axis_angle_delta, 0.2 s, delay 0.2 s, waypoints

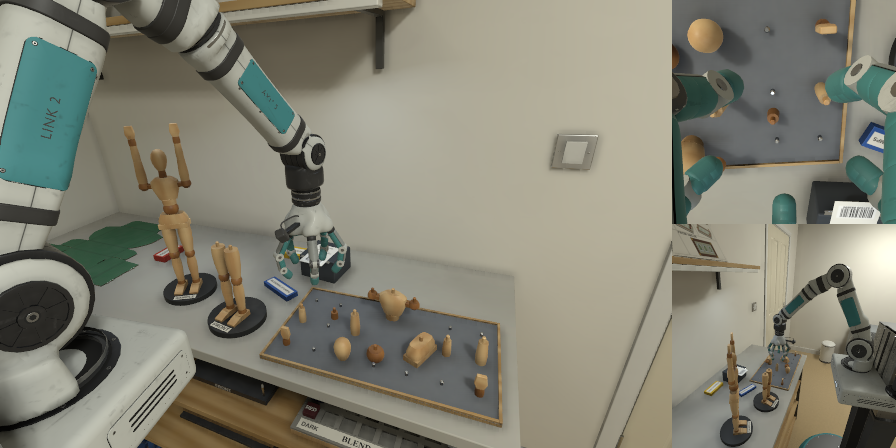R 497 -158 196, -1 1 -100, 90 44 -1, 88, tips 0 -52 146, 50 -16 146, 31 42 146, -30 42 146, -50 -16 146. Camera -141 -408 600, 88 26 -41, 26 -96 -4

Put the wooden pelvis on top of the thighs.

position: -0.5 -9.5 -4.0; rotation: -0.04 -0.02 1.00 13.9; gripper: 8.8; thumb: 0.0 0.0 0.0; index: 0.0 0.0 0.0; middle: 0.0 0.0 0.0; ring: 0.0 0.0 0.0; little: 0.0 0.0 0.0
